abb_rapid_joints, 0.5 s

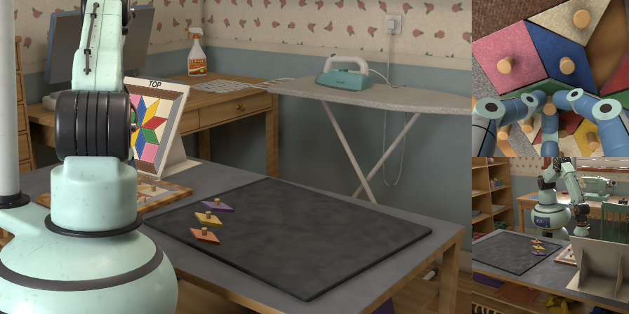R joints -49 54 84 -8 39 15, 361 444 821, 0 0 -100, 77 64 0, 8, tips 0 -12 146, 10 5 146, -11 6 145. Torso joints 303. Base. Camera -623 -858 1413, 71 63 -30, 66 -75 -2
MoveAbsJ [-49.3,53.9,83.7,-7.5,38.8,15.5], vmax, fine, tool0;
g_MoveTo 8.0;
Set_thumb [0.0,-12.3,145.8];
Set_index [9.9,5.5,145.6];
Set_middle [-11.0,5.8,145.4];
Set_torso [302.9];
Set_base [0.0,0.0,0.0];

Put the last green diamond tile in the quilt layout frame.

MoveAbsJ [-49.2,55.2,83.0,-8.1,38.6,16.6], vmax, fine, tool0;
g_MoveTo 0.0;
Set_thumb [0.0,-6.9,143.3];
Set_index [4.8,1.8,142.6];
Set_middle [-5.6,3.0,142.9];
Set_base [0.0,0.2,0.0];
